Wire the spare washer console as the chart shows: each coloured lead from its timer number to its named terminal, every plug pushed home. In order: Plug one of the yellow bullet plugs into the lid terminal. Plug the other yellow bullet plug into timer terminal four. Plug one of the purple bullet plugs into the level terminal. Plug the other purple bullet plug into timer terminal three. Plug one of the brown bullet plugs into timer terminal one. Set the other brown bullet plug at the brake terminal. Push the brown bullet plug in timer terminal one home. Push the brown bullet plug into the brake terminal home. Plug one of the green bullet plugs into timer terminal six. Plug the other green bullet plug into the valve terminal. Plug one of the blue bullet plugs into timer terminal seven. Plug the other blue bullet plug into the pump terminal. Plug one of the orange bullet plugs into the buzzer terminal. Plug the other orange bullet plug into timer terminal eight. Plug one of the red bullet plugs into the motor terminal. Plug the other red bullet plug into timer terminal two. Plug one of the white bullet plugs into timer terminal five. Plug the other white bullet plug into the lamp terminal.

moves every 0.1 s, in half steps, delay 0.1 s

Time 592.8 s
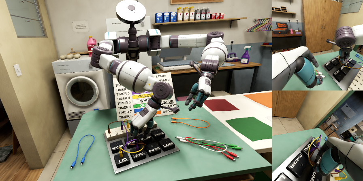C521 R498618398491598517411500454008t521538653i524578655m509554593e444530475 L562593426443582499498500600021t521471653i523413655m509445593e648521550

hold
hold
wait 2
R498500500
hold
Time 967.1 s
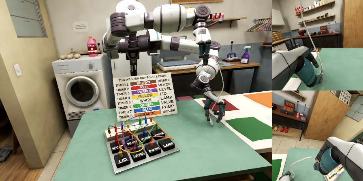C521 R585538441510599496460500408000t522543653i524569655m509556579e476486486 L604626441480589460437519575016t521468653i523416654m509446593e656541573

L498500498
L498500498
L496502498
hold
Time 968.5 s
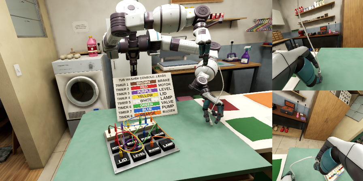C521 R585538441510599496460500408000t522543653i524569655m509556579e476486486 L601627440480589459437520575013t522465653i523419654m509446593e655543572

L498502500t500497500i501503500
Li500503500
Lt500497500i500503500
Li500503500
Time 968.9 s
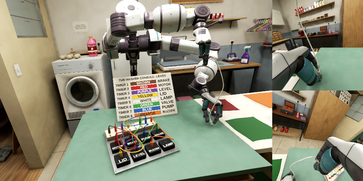C521 R585538441510599496460500408000t522543653i524569655m509556579e476486486 L600627440480589459437520575008t522462653i524422655m509446593e655543572

Lt499497500i500503500
Lt499497500i500503500
Li500504500
Lt500497500
Lt500497500i500504500
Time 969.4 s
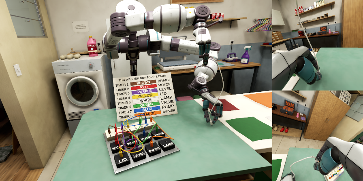C521 R585538441510599496460500408000t522543653i524569655m509556579e476486486 L600627440480589459437520575002t521458653i524427655m509446593e655543572

Li500503499
Lt501491497i502510496m500500497
Lt502483494i503517493m500501496
Lt502481493i503518493
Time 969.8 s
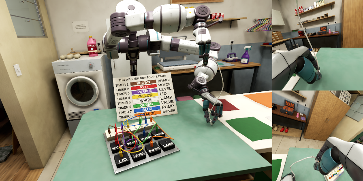C521 R585538441510599496460500408000t522543653i524569655m509556579e476486486 L601627440480589459437520575000t521457653i524429654m509446590e655543572

Lm500500496
Lm500500496
Lm500500496
Lt503483494m500500496
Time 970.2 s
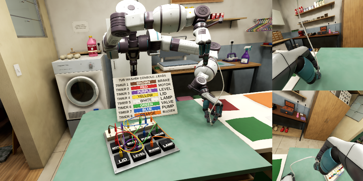C521 R585538441510599496460500408000t522543653i524569655m509556579e476486486 L601627440480589459437520575000t520456652i524429654m509446586e655543572

hold
Lm500500496
hold
Lm500499497
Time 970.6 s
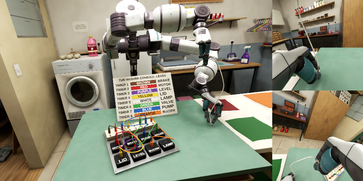C521 R585538441510599496460500408000t522543653i524569655m509556579e476486486 L601627440480589459437520575000t520456652i524429654m509446582e655543572

hold
R492500498500500498500 L500498500
R480502495498498496500 L500494500t504483494m500499499
R459506488498494494500 L498484500
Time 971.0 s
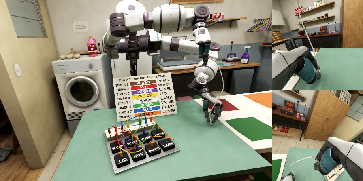C521 R584538440511599495460500408000t522543653i524569655m509556579e476486486 L601627440480589459437520575000t520456652i524429654m509445580e655543572

R433508480498492492500e409500475 L498472500
R409512473497490490500e381504472 L498454500e506478506
R397512470497488488500e365514473 L496434500e508470508
R392514468497486486500e357520480 L494414498e509466511
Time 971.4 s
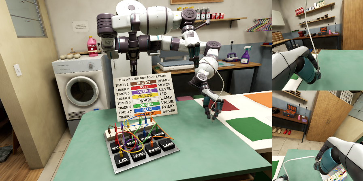C521 R569540436517598493467499406000t522543653i524569655m509556579e458487481 L601619440480589459437520575000t520456652i524429654m509444579e656540573

R392516466497486486500e354526488 L490400495e507466510
R392516468497486486500e356530498 L477392487500504502500e504468498
R392516468499484486500e357534506 L461398478502506504500e499472482
R392520466499486486500e359540514 L442416469504508506500e490480461
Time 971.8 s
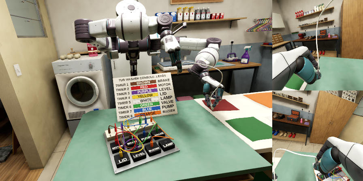C521 R546543429528596493477499403000t522543653i524569655m509556579e427492478 L597597439478589459438520576000t520456652i524429654m509444579e657533574

R392516464499486484500e365540523 L424430456504510506500e483484443
R392520464499486484500e368542531 L413452449504512508500e476490431
R392528466499486486500e376548537 L407472449504514508500e470498424
R394522466499486486500e383544544 L405478445504514508500e464500420
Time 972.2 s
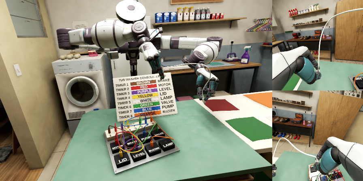C521 R523548422539592495488500401000t522543653i524569655m509556579e397501483 L580584429470588464443514581000t520456652i524429654m509444579e654530563

R394526466501486486500e389546548 L403490447504514508500e458504418
R394532466501486484500e397546553 L401500447504514508500e456508420
R396534466501486484500e407542555 L401502445504514508500e452508421
R398542466501486486500e419542554 L401510445504514508500e448510423
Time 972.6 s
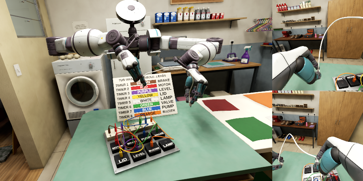C521 R498554414549587500500500400000t522543653i524569655m509556579e369512496 L555583417461587471453508588000t520456652i524429654m509444579e642531541

R402548469501488486500e431542550 L405518445504514508500t505483495e444514427
R411558471501488486500e443542545 L409534449504512508500e444520431
R423568474501490488500e456542538 L416550453504510508500e443528439
R443580481500492492500e473542527 L432574462504510506500e449540451
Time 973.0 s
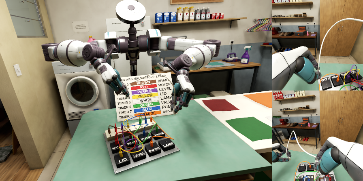C521 R481564408556583505508500400000t522543653i524569655m509556579e359519504 L537588407454586478460503592000t521456652i524429654m509444579e633533529

R469582488500496494500e487536513 L451590471502508504500e458548468
R488574495 L475596485e471550482
R498552500 L492586496e484546495
R502528502 L502566500e492534502
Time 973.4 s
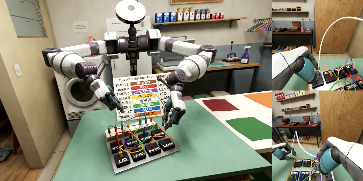C521 R474581406559581507511500401000t522543653i524569655m509556579e355527507 L527606402451585482465500593000t521456652i524429654m509444579e623542520

L502546502
L502528502
L502518500
L500510500
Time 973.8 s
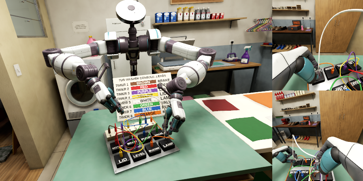C521 R475583407559581506511500401000t522543653i524569655m509556579e355528507 L527615402451585481464500593000t521456652i524429654m509444579e621547520

hold
R500500500
hold
hold
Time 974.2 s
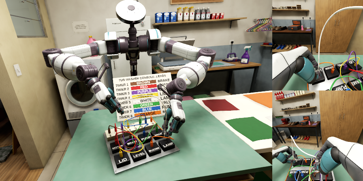C521 R475583406559581506511500401000t522543653i524569655m509556579e355528507 L527616402451585481464500593000t521456652i524429654m509444579e621548520

hold
hold
L502502498504500502500
L504504496508500504500
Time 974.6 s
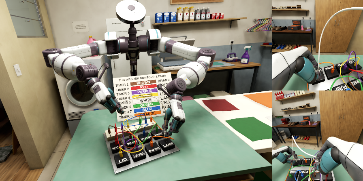C521 R475583406559581506511500401000t522543653i524569655m509556579e355528507 L527616402451585481464500593000t521456652i524429654m509444579e621548521

Rt502519494 L502504496510500505500
L502506498510500503500
L502508498
L500510498502500500500t502482494i503518493
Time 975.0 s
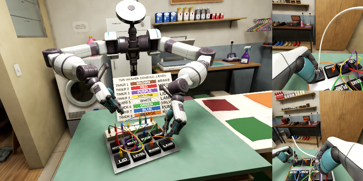C521 R475583406559581506511500401000t521543653i524569655m509556579e355528507 L528617401449585487464493593000t521456652i524429654m509444579e620547519

L500512500
L500514500
hold
hold
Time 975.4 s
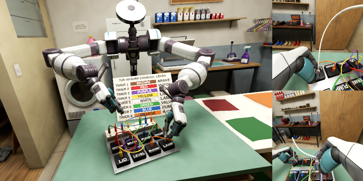C521 R475583407559581506511500401000t521543653i524569655m509556579e355528507 L528619401449585487464492593000t520456652i524429654m509444579e620548519

hold
hold
hold
L500506500
L500510500
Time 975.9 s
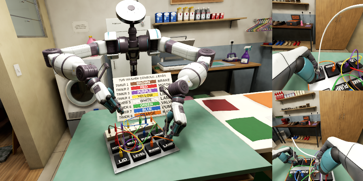C521 R475583407559581506511500401000t521543653i524569655m509556579e355528507 L528619401449585487464492593000t520456652i524429654m509444579e620548519

L500514500
L500516500e498498498
L500518500e496498498
L500520500e496504500
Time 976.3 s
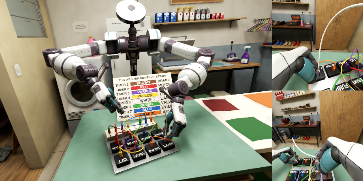C521 R475583407559581506511500401000t521543653i524569655m509556579e355528507 L528620401448585487464493593000t521456652i524429654m509444579e619548519

L500522502e498510500
L500524502
L502524500
L500518500
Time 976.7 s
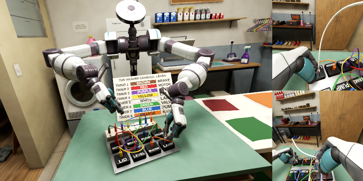C521 R475583407559581506511500401000t521543653i524569655m509556579e355528507 L528622401448585487464493593000t521456652i524429654m509444579e619549519

hold
hold
hold
R508500508500492500500 L500508500t502483494i503517494
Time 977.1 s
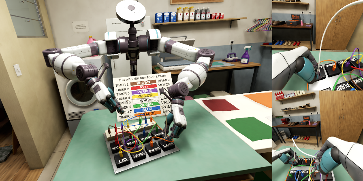C521 R475583407559581506511500401000t521543653i524569655m509556579e355528507 L528622401448585487464493593000t521456652i524429654m509444579e619549519

R515500527500484500500 L502502500500500500500t502491497i502508497m500500502
R527502554500470500500 L502500500t501503500i500496500m500501505
R538506576500456500500 Lt500509501i498489501m500501512
R543524588500450498500 L502496500t500509501i497488501
